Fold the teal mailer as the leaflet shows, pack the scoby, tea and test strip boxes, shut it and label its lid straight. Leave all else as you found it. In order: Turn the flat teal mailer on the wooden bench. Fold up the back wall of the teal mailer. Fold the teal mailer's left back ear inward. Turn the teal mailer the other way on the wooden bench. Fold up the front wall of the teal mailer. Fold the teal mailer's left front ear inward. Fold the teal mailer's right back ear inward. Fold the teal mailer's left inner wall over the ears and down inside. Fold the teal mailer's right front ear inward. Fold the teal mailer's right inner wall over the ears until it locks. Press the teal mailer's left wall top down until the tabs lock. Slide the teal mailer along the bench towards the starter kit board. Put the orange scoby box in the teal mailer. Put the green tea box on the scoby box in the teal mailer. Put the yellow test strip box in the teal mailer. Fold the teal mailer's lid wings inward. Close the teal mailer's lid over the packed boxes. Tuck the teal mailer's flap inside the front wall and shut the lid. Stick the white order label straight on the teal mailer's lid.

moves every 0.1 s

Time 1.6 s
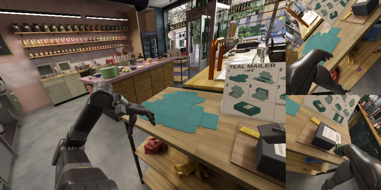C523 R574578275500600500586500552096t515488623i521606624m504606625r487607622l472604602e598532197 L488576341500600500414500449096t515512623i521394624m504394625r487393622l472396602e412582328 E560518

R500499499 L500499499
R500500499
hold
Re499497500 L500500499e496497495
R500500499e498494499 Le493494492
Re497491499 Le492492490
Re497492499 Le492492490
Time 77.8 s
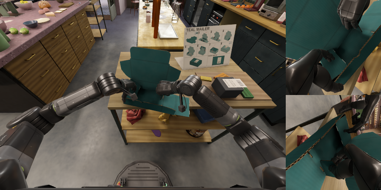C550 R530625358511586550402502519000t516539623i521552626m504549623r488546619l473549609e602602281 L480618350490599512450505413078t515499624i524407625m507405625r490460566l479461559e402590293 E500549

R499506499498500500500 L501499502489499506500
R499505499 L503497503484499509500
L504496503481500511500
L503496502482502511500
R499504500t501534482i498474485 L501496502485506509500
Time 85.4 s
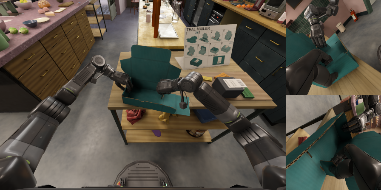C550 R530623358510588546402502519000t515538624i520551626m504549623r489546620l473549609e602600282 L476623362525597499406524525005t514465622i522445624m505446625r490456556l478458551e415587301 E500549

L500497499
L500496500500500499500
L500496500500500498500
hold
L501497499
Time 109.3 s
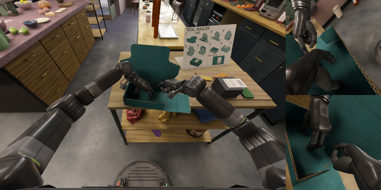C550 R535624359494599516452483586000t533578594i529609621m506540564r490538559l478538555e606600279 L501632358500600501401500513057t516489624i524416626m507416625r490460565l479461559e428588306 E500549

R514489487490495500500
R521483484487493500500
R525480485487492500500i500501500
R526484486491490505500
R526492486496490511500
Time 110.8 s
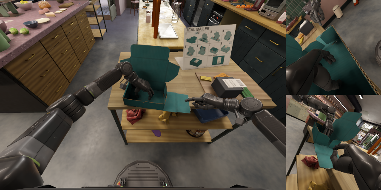C550 R575629335453586519431450552000t533578594i529610621m506540564r490538559l478538555e627592242 L501633358500600501401500513057t515489624i524416626m507416625r490460565l479461559e428588306 E500549

R515510492507497503500
hold
hold
hold
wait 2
Rt500494508i499500501m500499504
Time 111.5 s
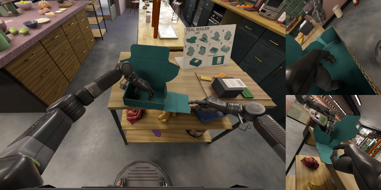C550 R578630334450584522431447548000t533577594i529610621m506540564r490538559l478538555e625595239 L501633358500600501401500513057t515489624i524416626m507416625r490460565l479461559e428588306 E500549

Rt497470526i498498502m499499522r500500501
Rt491442531i496497502m499526552r500500502l501500502
Rt487426519i496496502m501560554r500501505l501501503
Rt486442504m501558533
Rt491467497l501500502
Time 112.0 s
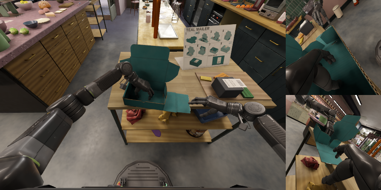C550 R578630334450584521431447548088t518497625i524606624m506594626r490539564l478539558e625595239 L501633358500600501401500513057t515489624i524416626m507416625r490460565l479461559e428588306 E500549

Rt495485497m501517500l500500502
Rr500501501
Rr500501501
Rr500501501l501501501
Rr500501501
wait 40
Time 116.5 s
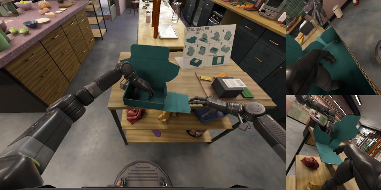C550 R578630334450584521431447548096t515488623i524606624m507606626r490540566l479539560e625595239 L501633358500600501401500513057t515489624i524416626m507416625r490460565l479461559e428588306 E500549

R504507495507497500500t500505501i500497501m500499499
R509515489514493501500t500512501i500489501m500494499
R512521485518491502500t500514501i500486501m500489500
R511522486519491502500t500508500i500487500m500487500
R506528491519494504500t500506500i500495500m500487500
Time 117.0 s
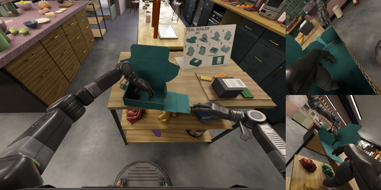C550 R582637329446577534428437528076t515501624i524591625m507595625r490540566l479539560e619603235 L501633358500600501401500513058t515489624i524416626m507416625r490460565l479461559e428588306 E500549

R500535497518496506500t500506500i500494500m500488500
R488536504514498507500t500507500i500494500m500495500e472528512
R480530508510499505500t500506500m500495500e477521514
R477511508503499499500t500505500i500495500m500496500
R481489507498499493500t500501500i500499500m500499500
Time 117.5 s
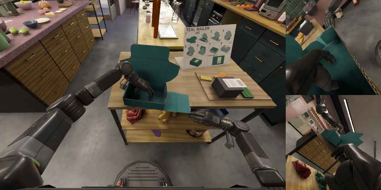C550 R576651331438564546433427511058t515510624i524583625m507582625r490540566l479539560e608615238 L501633358500600501401500513058t515489624i524416626m507416625r490460565l479461559e428588306 E500549

R489468505493499487500t500510500i500494500m500496500r500500499l500500499
R494457503490499485500t501522497i499489499m500491498r500500497l500500497
R493452504488499483500t502528495i499485498m499487497l501500497 L498509498
R491453506488498482500t499493501i500504501m500504501r500500502l500500501e536455515 Li500497500
R487454509488495483500i501509501m500510502r500500502l500500502e530456528
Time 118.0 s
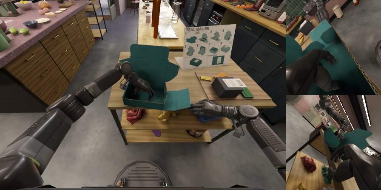C550 R573632332456583534417448519026t516531622i523571625m506572624r490540564l479539558e622600239 L501633358500600501401500513058t515490624i524418625m506416625r490460565l479461559e428588306 E500549

R484456511488493484500m500512502r500500502
R480459514489490486500m499507501
R477462516490489488500
R472465517491490490500
R469469516492494491500
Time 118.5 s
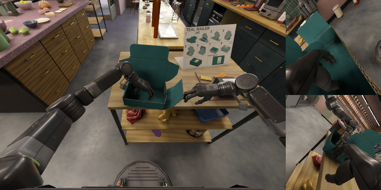C550 R563613337473595513405472511053t515514625i524580625m506584626r490540566l479539559e624589261 L501632358500600501401500513058t516490624i523417625m506416625r490460565l479461559e428588306 E500549

R465475515494498492500m499500500
R462480514496501493500
R459486514497503493500m500499499
R458490513498504493500m500499499
R458496512500504493500m501499499
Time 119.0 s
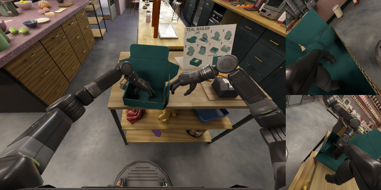C550 R546605344486599505402485514053t515513625i524580625m506582625r490540566l479539559e614588281 L501632358500600501401500513058t516490624i523417625m506416625r490460565l479461559e428588306 E500549

R459503512501503493500m501499500
R462513511503502491500
R467521509504501489500
R476526506505501488500
R485528503505500488500t500502499i500498500m500497500
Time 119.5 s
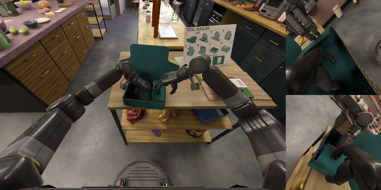C550 R530612349502599510401501517050t515513625i524577625m507581625r490540566l479539559e603590291 L501632358500600501401500513058t516490624i523417625m506416625r490460565l479461559e428588306 E500549

R493522501504500491500t500505499i500496500m500495500
R499518500503500493500t500505500i500498501
R502518500502500494500t500504500i500501502m500495500
R505521501502500494500t500504500i500502503m500495500
R507523501502500493500t500504500i501503503m500495500
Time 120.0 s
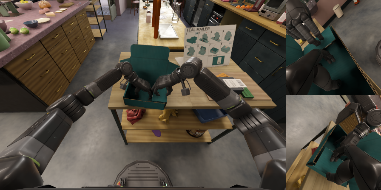C550 R527615350511598517402508517034t515519624i523563622m507573625r490540566l479539559e601590293 L501633359500600501401500513058t515488624i523415625m506414625r490460565l479461559e429588307 E500549

R509526501502500493500t500505500i501504503m500495500
R510528501502500493500i501503503m500495500
R510529501502499494500t501505500m500495500
R509529501502499495500t502500500i500500502m500495500
R505517502504499497500i500501500m500495500
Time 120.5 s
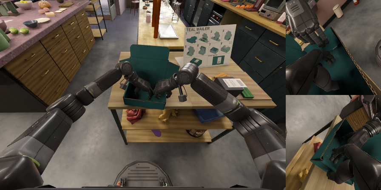C550 R529623350519596522403516516028t514522624i524566625m507565625r490540566l479539559e601592291 L501632358500600501401500513059t516491624i524416625m507418625r490460565l479461559e428588306 E500549

R503508499505499497500t501497500i500502500m500495500
R503507498504499497500t501502500i500501500m499500500
R503507498504499497500t501509499i499496500m499498499r500500499l500500499
R503507499504500498500m500498499r500500498
R505504499501500505500t500506499i500496499l501500498
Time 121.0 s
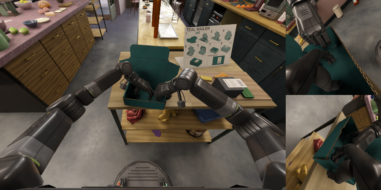C550 R530626349522593530403518516021t516527623i523564625m506562624r490540565l478539559e602593289 L501632358500600501401500513060t516491624i524416625m506417625r490460565l479461559e428588306 E500549

R507500500498501511500t500503500m500498500
R509498500495501515500t500504499i500497499m500497499r500501499
R509496500493500517500l500500499
R508495501492500516500t500504499i499495499m500495498r500500499
R506494501492500515500t500505500i499493499m500493498r500500499
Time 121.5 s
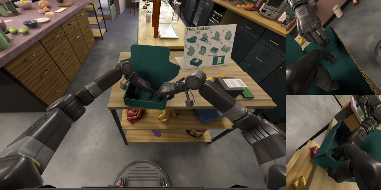C550 R532626349500598522401497516019t515530623i524564625m506563625r490541563l479539557e607595283 L501632358500600501401500513060t516490624i524414625m507415625r490460565l479461559e428588306 E500549

R504493501493500512500t501505499m499492497r500500499l500500499
R504493501493499511500t501506499i499492498m499490497
R503493501494499510500t501508498i499490497m499488496r500501499l500501499
R503493501494499509500t501509497
Rt501511497i499490497m500488495r500500499
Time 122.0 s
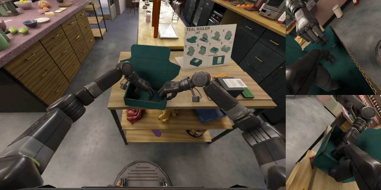C550 R532625349483598510403481516015t515531623i524561625m506561626r490541562l478540556e607596281 L502632358500600501401500513060t516489624i524414625m507415625r490460565l479461559e428588306 E500549

R502493500499500503500t501513496m500488494l501500499
R501493500t501514496i499490497m499487494r500500499
Rt501516495
Rt501517495i498490497m499487494
Rt502518494i498490497r500500499l500500499
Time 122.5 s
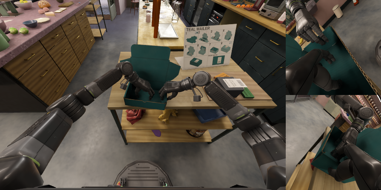C550 R532625349481598508404480517010t515533623i524558625m506558625r490541561l479540555e607597281 L502632358500600501401500513060t516489624i524414625m507415625r490460565l479461559e428588306 E500549

Rt502519493i498490497m499487494
Rt502521492i498489496m499486493
Rt502522491r499501499
Rt502524491i498490496m500487493
Rt503525490i498491497m499487494l500501499
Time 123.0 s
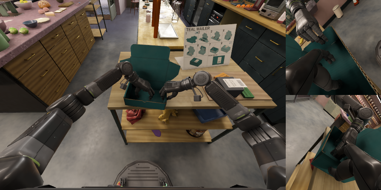C550 R532624349481598509404479516004t515535623i523554624m506554625r490542559l479540554e607597281 L501632358500600501401500513060t516489624i524414625m507415625r490460565l479461559e428588306 E500549

Rt503526489i498489496m499486493r500500499
R499495500500500501500t503527488i498488495m499485492
Rt503529488i498487495m498484492r500500499
R499495499500500501500t503530487m497483491
Rt504531485i497487494l500500499
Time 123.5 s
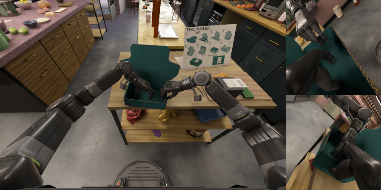C550 R532624349479597509404478516004t515535624i523553625m504554626r490542558l478541553e607597281 L501632358500600501401500513060t516489624i524414625m506415625r490460565l479461559e428588306 E500549

R500495499500500501500t504533485i497486494m501483490r500501499
R500494499t504533483m499482489
R500494499500500501500
R499494499501500501500t504535482i496484492m498481488r500500499
hold
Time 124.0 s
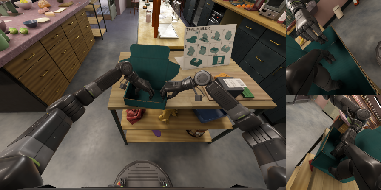C550 R533623349478597509404477516003t515535624i523554625m506554626r490543557l478541552e607597280 L502632358501600501401501513060t516490624i524414625m507415625r490460565l479461559e428588305 E500549

R499495499500500501500t505536481i497483492m498480487l500501499
Rt505537480
R500495500
hold
Ri501482491r500501499
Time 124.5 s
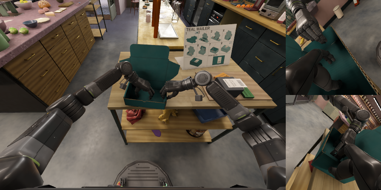C550 R533623349477597508404476516003t514535624i519554625m506554626r490543557l478542551e607597280 L502632358501600501401501513060t516490624i524414625m506415625r490460565l479461559e428588306 E500549

R499496500t505534483i501483492
R499499500500501499500t504530486i501485494m498482489
R499502501499500498500t503528488i499488495m498484490
R499505501498500497500t502526489i498490496m498485491
R498505501t501525489i498491496
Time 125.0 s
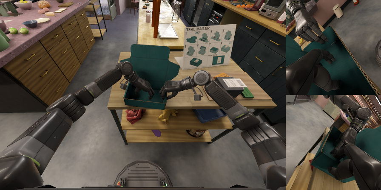C550 R532624350479598507404478517004t516535624i524553625m508553626r490543556l478542551e606597281 L501633358500600501401500513060t516490624i523414625m506415625r490460565l479461559e428588306 E500549

R498507500t501524490i498492496m498486492
R498510499t500523491i497492497
R498512499t500523491i498493497
R498513499
R498513499t500522491
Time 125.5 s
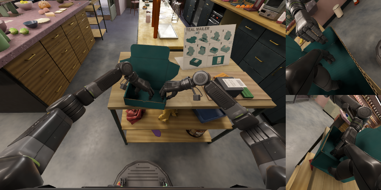C550 R532625350479597508404478517004t516534624i524553625m509553625r490544556l478542551e606597282 L501633358500600501401500513060t515490624i523414625m506415625r490460565l479461559e428588306 E500549

R498513499t501522492i497490496m496489494
hold
hold
R498513500
R498514500498500498500t501518494i498492497m500490495
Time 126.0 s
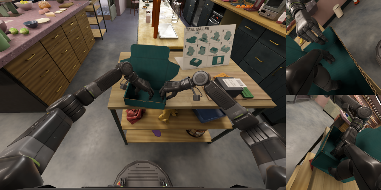C550 R532625350479598508404478517004t516534624i524553625m506553625r490544556l478542551e606597282 L501633358500600501401500513060t515490624i523414625m506415625r490460565l479461559e428588307 E500549

R498516500498500497500t501514496i498494498m500492496
R497517500498500496500t501512497i499495498m499493497
R497518500498500496500t500511497m499494497
R497519500497500494500t500510497i499496498
R497519500497499493500t500509498i499497499m500495498
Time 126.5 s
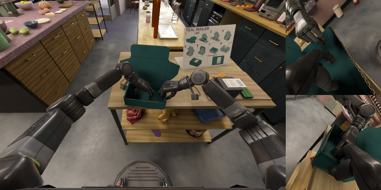C550 R532625351485599508403484517005t516533624i523553625m507553625r490544555l478542551e605596284 L501633358500600501401500513061t515490624i523414625m506415625r490460565l479461559e428588307 E500549

R497520500496499492500
R497520500496500492500t500508498
R498519500
Ri500498499
Rm499497499r500499501
Rt500508499
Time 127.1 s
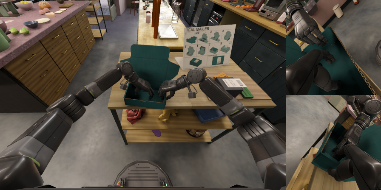C550 R532626351493600507402492517005t516532624i523552624m506552624r490543555l478542551e604595287 L501633358500600501401500513061t515490624i523414625m506415625r490460565l479461559e428588307 E500549

hold
Rl501499501 L498503500499499502500
L499493500499497501500
L499484500499494503500t500502500m500499500
L496479499500491509500t500505500i500497500m500496500r500500501
L492481497499488514500t500508500i500493500m500493500l500500501
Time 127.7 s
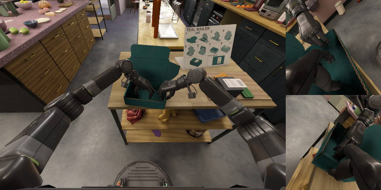C550 R532626351493600507402492517005t516532624i523552624m506552624r490543555l478541552e604595286 L501628357495600500400495506064t515492624i524414625m506413625r490460565l479461559e427585307 E500549

L491483495499487516500t500507500i500493500m500493500
L492484494499487515500m500496500
L492483493499486515500t500502500
L492485492498485513500t500505500i500495500m500496500e499482506
L493487491498483511500t500506500i500494500m500495500
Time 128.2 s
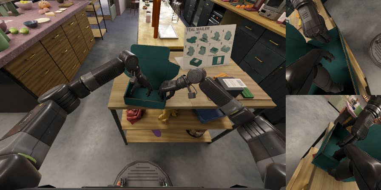C550 R531626351493599507402492517005t516532624i523552624m506552624r490543555l478541552e604595286 L496619353470595494406470483080t515501624i524405626m506406625r490460566l479461559e426577310 E500549

L494490491498482509500i500496500
L494492491498481507500m500498500
L494495492498481505500
L494498492498480503500
L494500493498480503500
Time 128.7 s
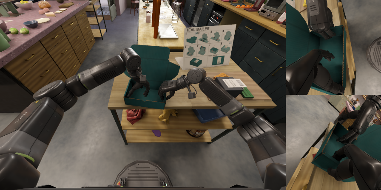C550 R531626351493599507402492517005t516532624i523552624m506552624r490543555l478541552e604595286 L493616348464591480420459456089t515505624i524401626m506402625r490460566l479461559e424575311 E500549

L495500493498480502500
L496502495498480502500
L497505496498480502500
L497511500498480502500
L498517504498480502500
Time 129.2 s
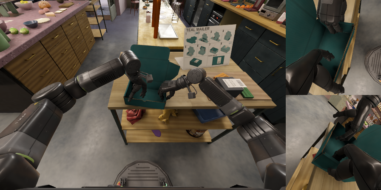C550 R531626351493599507402492517005t516532624i523552624m506552624r490543555l478541552e604595287 L491617345470589466441455433089t515505624i524401626m506402625r490460566l479461559e422576310 E500549

L499522508498483502500
L500524511498488501500
L501522510498494501500
L501519508499497500500
L501513505t500495500i500505500m500505500
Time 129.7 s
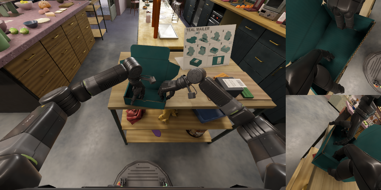C550 R531626351493599507402492517005t516532624i523552624m506552624r490543555l478541552e604595286 L492627348476588459456452424087t515505624i524404626m506403625r490460566l479461559e426580309 E500549

L499511503m500505500
L499510502t501500500i500502499
L499509501t501485502i499503501m500506500r500500499l500500499
L499509501t501468501i499510501m500512499r500500497l500500497
L498509502t502462500i499512501m500514499
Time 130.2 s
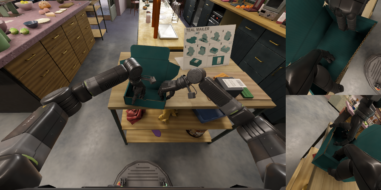C550 R531626351493599507402492517005t516532624i523552624m506552624r490543555l478541552e604595287 L492628350477589460455454423071t514499625i523412626m506413625r490460564l479461558e426581310 E500549

L499509502t502472500i499508500m500507499r500500497l501499497
Lt502482497i500507498m500506499r500500497
Lt502494498i500503499m500503500l501499498
Lt501507499i501498499m500498501r500500502l500500502
Lt501516500i501490500m500490501
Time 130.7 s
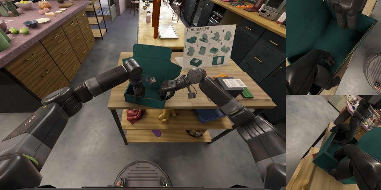C550 R532626351493600507402492517005t516532624i523552624m506551624r490543556l478541552e604595287 L492629350476588459456453424043t515481624i523424625m506423624r490460561l479460555e427581309 E500549

Lt501523500i501484500m500485501
Lt500516500i501480500m500485501r500500502l500500502
Lt500505501i502479500m500485501r500500502
Lt500498501i502479499m500485501r500500502
R500501502500500500500 L500501502500500500500t500497500i502478497m500486500l500501501
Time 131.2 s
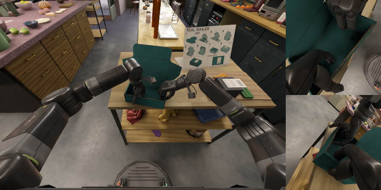C550 R532626352493600507402492517005t515532624i523552624m506552624r490543556l478541552e604595287 L492628350476588459456453424070t515500625i523417626m506413625r490460565l479460559e427581310 E500549

Li502478497m500487500
Li502479497m501488500
hold
Li502485497m501494500
L498507498i502488497m500496501
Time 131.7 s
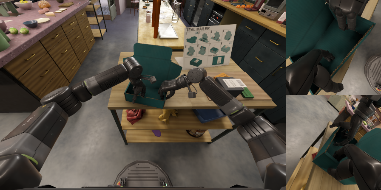C550 R532626352493599508402492518006t516532625i524553625m506552625r490543556l478541552e604595286 L493627350477589461456454423079t515498624i524405626m506403625r490460566l479461559e426581309 E500549

R498506497t500514496i499495499m500494498r500500502l500500501 L498508498497501501500m500498501
R498514494497499499500t502527490i497489496m499488494 L497513496496501502500i501489497m500499501
R498521491496499499500t504539481i496483492m499483490r500500501 L495516495495501503500i501491497
R499521491t505540480i496483491m499483489r500500499l501500499 L495517495i501492498m500499500
R499521492496499499500 L496517496i501493499m501500501
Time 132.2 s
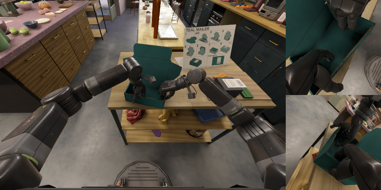C550 R531626351492599507402491517003t514533624i521552625m505551624r490543557l478541553e604595287 L492628351477589461455455423079t515498624i524405624m506405625r490460566l479461559e426581310 E500549

Rt506539480r500500499l500501499 L496517496m501500501
Rm498484490l500501499 L496517496494500503500i502493499
hold
Li502491500m500498501
Li501490500m500497501
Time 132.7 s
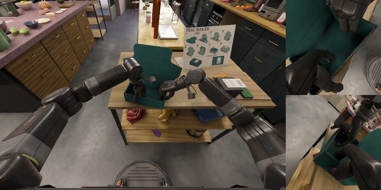C550 R531626351493600507402492517003t516534624i523552625m506551624r490544556l478542551e604595287 L493628351478589461455455423074t515498624i524409625m507409625r490460566l479461559e427581310 E500549

Lm500496501
hold
hold
Li501488498
Li501487498m500495500
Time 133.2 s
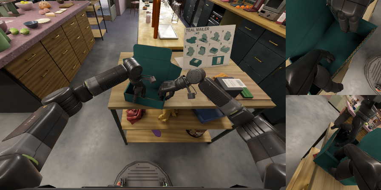C550 R531626351493600507402492517003t516534624i523552625m506551624r490544556l478542551e604595287 L493628351478589461454455423074t515498624i524410626m506409625r490460566l479461559e427581310 E500549

hold
hold
Li501486498m500495500
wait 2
R501517498497502500500 L495508497i501485497
R501514498497505502500 L495498497
R501511498498507503500 L495485500
R501508497498506503500 L497473503497501502500
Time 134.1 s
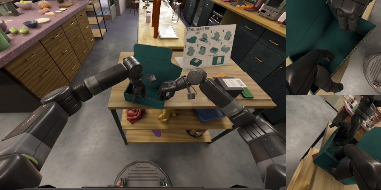C550 R531626350491599506403490522003t516533624i523552624m506551624r490544556l478542551e605596285 L492626349476587458456451425082t515498624i525398624m506404625r490460566l479461559e427580309 E500549

R501508497499504502500 L497467506500505498500i500503501m500503500
L494471507503510495500t500496500i499509502m500502500
L491480507505514493500t500490500i499515502m500507500
L490488506506516492500t500487500i499516501m500512500
L490494506506517491500t500495500i500514500m500512500
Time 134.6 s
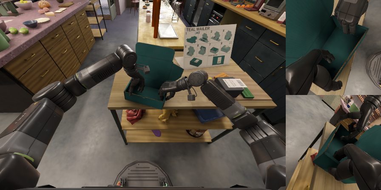C550 R531626350490599507404488525003t515533624i524552624m506551624r490544556l478542551e606596283 L489614353476591467440459431063t515490624i524411625m506412625r490460566l479461559e422575309 E500549

L490495506506517490500t500496500i500511500m500506500
L491494507506517490500t500497500i500505500m500505500
L490494507507517490500i500503500m500504500
L490495506507517490500t500492500i500504500m500505499r500500499
L490495506507517490500t500499500i500501500m500501500r499500500
